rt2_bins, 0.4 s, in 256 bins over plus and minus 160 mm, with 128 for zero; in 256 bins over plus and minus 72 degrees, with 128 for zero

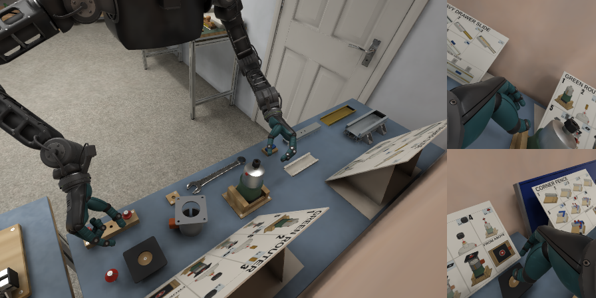R 563 -400 141, 56 51 -65, 68 -73 1, 18, tips 15 24 124, 15 70 125, 6 43 74, -10 40 66. L 590 114 153, 45 -76 -47, -86 -51 0, 30, tips 15 -24 125, 21 -69 125, 4 -69 125, -12 -70 122. Camera 890 -379 695, -54 46 -71, 58 81 9

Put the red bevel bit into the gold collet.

0 130 65 108 125 131 130 207 128 128 128 128 128 128 128 128 128 128 128 128 128 128 128 128 128 128 175 128 128 128 128 128 128 128 128 128 128 128 128
